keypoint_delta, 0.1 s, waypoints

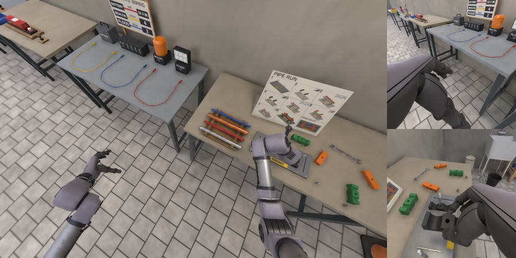R 468 705 240, 25 87 43, 78 9 -63, 13, tips 14 26 124, 22 64 125, 5 45 63, -12 43 55, -28 41 51. L -381 684 175, 41 85 34, 64 0 -76, 96, tips 15 12 123, 26 -105 124, 5 -106 125, -16 -106 122, -40 -102 103. Base. Head 0 63. Camera 853, 0 89 45, 100 0 0

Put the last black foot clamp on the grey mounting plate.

R493506527508501492488498508t505523493i498478491m500500500r500499501l500499500 L500500501499500498500500499 B501500500 E498500
